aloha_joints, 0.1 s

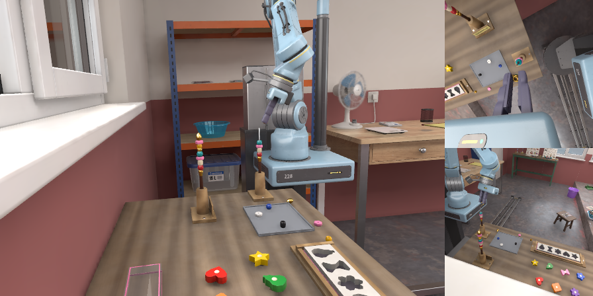R joints 50 11 37 125 -57 63 -82, 387 -187 234, -9 -41 -91, -98 21 0, 10. Torso joints 496. Camera 1278 -432 330, -97 13 -19, 14 99 -4
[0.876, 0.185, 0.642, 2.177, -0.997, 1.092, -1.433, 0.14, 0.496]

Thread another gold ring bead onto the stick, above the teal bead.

[0.888, 0.183, 0.632, 2.183, -0.999, 1.077, -1.442, 0.00, 0.496]
